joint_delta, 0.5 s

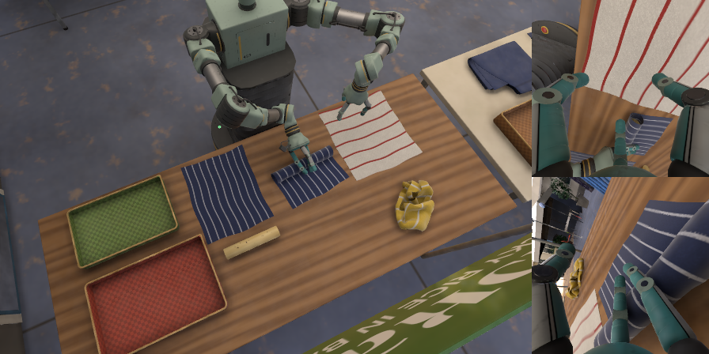R joints 98 4 -128 107 53 -100 -21, 609 3 55, 91 1 -42, -42 -1 -91, 55, tips 0 -76 147, 10 8 155, -15 8 156. L joints 95 52 -85 110 -125 120 68, 463 265 119, 0 0 -100, 65 76 0, 99, tips 0 58 147, 50 -29 147, -50 -29 147. Torso joints 252. Base. Camera 991 -363 1203, -34 16 -93, 41 91 1

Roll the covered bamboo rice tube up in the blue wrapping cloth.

R493500495448469561460503t500500500i502505501m500500500 L500500500500500500500501t500500500i500500500m500500500 B500500500
